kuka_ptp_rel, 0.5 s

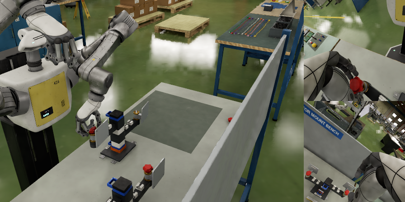R joints 128 71 -66 86 99 -106 47, 564 -278 624, 0 -1 -100, 100 0 0, 22, tips 15 24 122, 17 78 123, 7 47 80, -11 43 71. L joints 129 40 -97 115 141 -47 -35, 442 -70 236, 10 22 -97, 40 88 24, 45, tips 14 -20 134, 26 -81 135, 7 -81 135, -11 -43 71. Torso joints 618. Base. Camera 1159 -796 940, -44 75 -50, 86 51 1

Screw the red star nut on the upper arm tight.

R: PTP_REL {A1 -0.12, A2 -0.22, A3 -0.10, A4 -0.21, A5 -0.11, A6 0.11, A7 -0.08}
R: GRIP(22.0)
L: PTP_REL {A1 12.64, A2 -0.58, A3 -14.96, A4 8.28, A5 -4.84, A6 20.79, A7 31.93}
L: GRIP(44.7)
